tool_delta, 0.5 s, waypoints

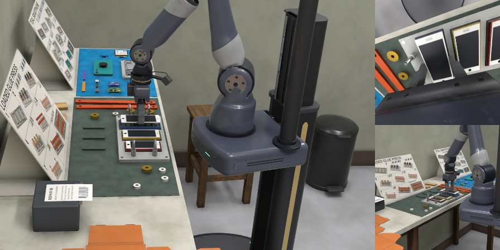R -97 853 1790, 1 100 0, 14 0 -99, 56. Base. Camera 900, 3 44 90, 100 -7 0

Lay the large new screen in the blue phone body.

R499499508500500500490 B500500500
